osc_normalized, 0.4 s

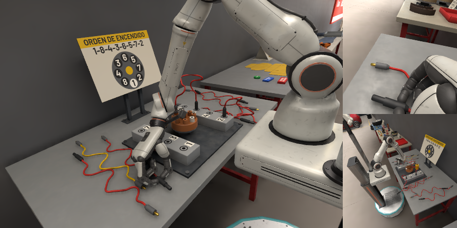R 397 288 818, -40 9 -91, 19 98 1, 0, tips 25 49 154, 26 80 156, 9 62 94, -14 57 84, -30 58 76. Base. Camera -5 645 1328, 61 -67 -43, -76 -64 -7

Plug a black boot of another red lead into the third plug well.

[0.007, 0.029, 0.347, -0.162, -0.106, -0.083, 1.00, 0.003, 0.028, -0.019, 0.005, -0.029, -0.015, 0.000, 0.007, -0.024, 0.002, 0.013, -0.018, -0.005, 0.009, -0.017, 0.000, 0.000, 0.000]
